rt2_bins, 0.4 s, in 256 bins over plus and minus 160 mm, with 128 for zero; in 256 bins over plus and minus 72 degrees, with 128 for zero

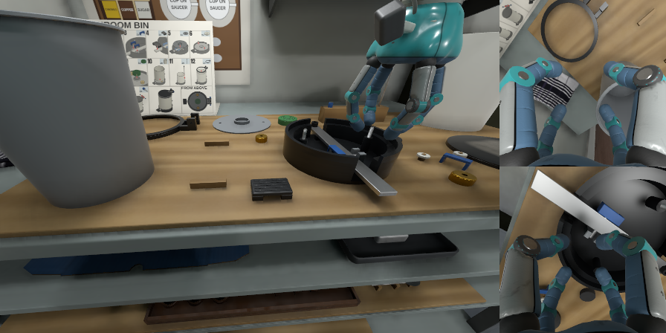R 417 -189 85, 0 0 -100, 99 -12 0, 46, tips 0 -28 123, 28 0 123, 0 31 124, -28 0 123. L 517 238 285, 21 0 -98, 9 -100 2, 62, tips 0 38 123, 37 0 123, 0 -37 123, -37 0 123. Base. Head 0 32. Camera 167 0 167, 85 0 -52, 0 -100 0

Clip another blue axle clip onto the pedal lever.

0 124 79 132 128 128 99 167 128 128 128 128 128 128 128 127 128 128 128 128 128 128 128 128 128 128 129 128 128 128 128 128 128 128 128 128 128 128 128 128 128 128 128 128
